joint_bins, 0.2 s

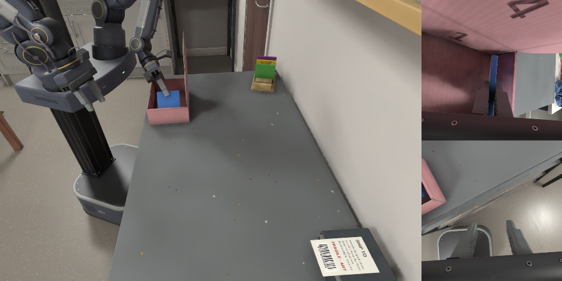R joints -42 -5 -54 140 -45 25 21, 330 -286 183, 35 0 -94, 1 -100 0, 44. L joints -8 58 16 129 16 -49 24, 436 -31 83, 64 -42 -65, 29 -65 71, 8. Torso joints 575. Base. Camera 924 -811 629, -28 70 -66, 94 34 -3

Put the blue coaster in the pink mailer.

128 128 128 128 128 128 128 102 131 139 126 124 121 123 129 0 128 128 128 128
